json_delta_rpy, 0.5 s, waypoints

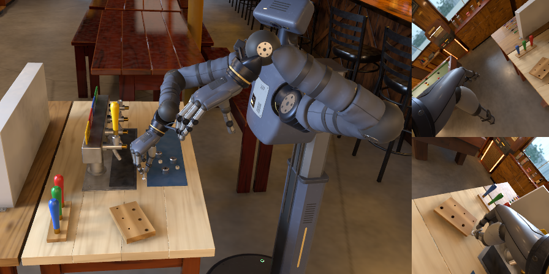R 510 16 162, 0 0 -100, 91 42 0, 0, tips 15 38 124, 17 56 125, 7 45 64, -10 42 57, -21 41 52. L 403 440 528, 0 0 -100, -100 0 0, 96, tips 15 12 123, 21 -106 124, 4 -106 125, -13 -107 122, -28 -104 102. Base. Camera 609 1285 969, -21 -86 -47, -98 20 6

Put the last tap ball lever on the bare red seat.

{"right": {"position": {"x": -32.9, "y": -123.0, "z": 27.6}, "rotation": {"roll": -0.1, "pitch": 0.1, "yaw": -0.5}, "thumb": {"thumb_x": 1.8, "thumb_y": 10.9, "thumb_z": -2.9}, "index": {"index_x": 1.3, "index_y": -10.7, "index_z": -3.9}, "middle": {"middle_x": 0.0, "middle_y": 0.2, "middle_z": -1.5}, "ring": {"ring_x": 0.2, "ring_y": 0.2, "ring_z": -0.3}, "little": {"little_x": 0.0, "little_y": 1.1, "little_z": -1.3}}, "left": {"position": {"x": -0.1, "y": 0.0, "z": 0.0}, "rotation": {"roll": 0.1, "pitch": 0.0, "yaw": 0.0}}}
